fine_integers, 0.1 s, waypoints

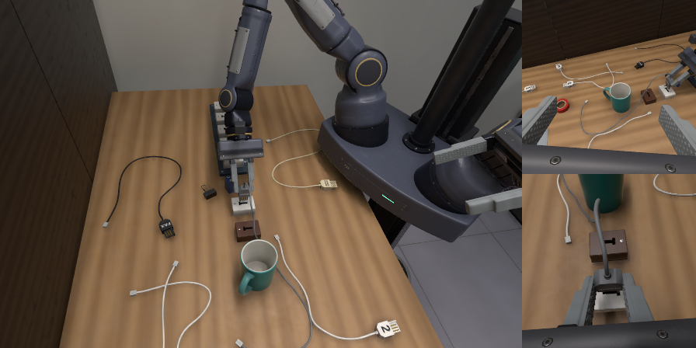R 447 -192 79, 34 62 -70, 88 -48 0, 28. L 348 179 380, 69 -55 -47, -69 -71 -18, 110. Base. Camera 795 229 709, -48 -50 -73, -77 63 8
44653,-19228,7872,-22213,-13227,-9239,2769,34802,17881,38025,22695,-10643,14612,11000,0,0,0

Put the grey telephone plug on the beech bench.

44288,-18845,8169,-22834,-13805,-8383,23,34789,17867,38042,22689,-10643,14625,11000,28,-5,4
